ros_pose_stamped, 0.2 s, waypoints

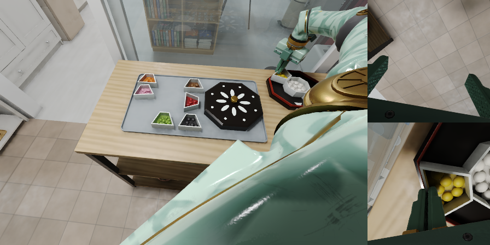R 305 -762 52, 0 0 -100, -100 2 0, 2. L 342 384 121, 0 0 -100, 0 100 0, 110. Base. Camera 138 -45 550, 40 -34 -85, -65 -76 0
right_pose: {position: {x: 0.3048, y: -0.7620, z: 0.0517}, orientation: {x: -0.700, y: 0.714, z: 0.000, w: 0.003}}
right_gripper: {position: 0.0019}
left_pose: {position: {x: 0.3419, y: 0.3837, z: 0.1207}, orientation: {x: 0.000, y: -1.000, z: 0.000, w: 0.000}}
left_gripper: {position: 0.1100}
base: {forward: 0.0000, left: 0.0000, turn_left: 0.000}

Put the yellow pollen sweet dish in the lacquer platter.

right_pose: {position: {x: 0.3060, y: -0.7614, z: 0.0436}, orientation: {x: -0.700, y: 0.714, z: -0.003, w: 0.000}}
right_gripper: {position: 0.0000}
left_pose: {position: {x: 0.3421, y: 0.3842, z: 0.1210}, orientation: {x: 0.000, y: -1.000, z: 0.000, w: 0.000}}
base: {forward: 0.0000, left: -0.0001, turn_left: 0.000}
